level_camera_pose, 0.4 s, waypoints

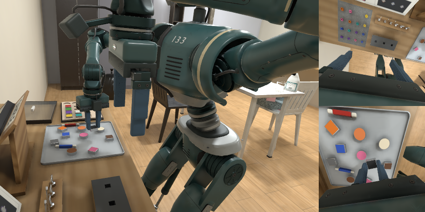R -221 395 797, 0 100 0, 79 0 61, 27. L -41 146 355, 0 100 0, -37 0 93, 110. Base. Camera 455, 3 34 94, 100 -9 0
R445599449500600500579500561027 L490537339500600500463500593110 B500500500

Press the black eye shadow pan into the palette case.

R425599484500600499586500551018 L490536339
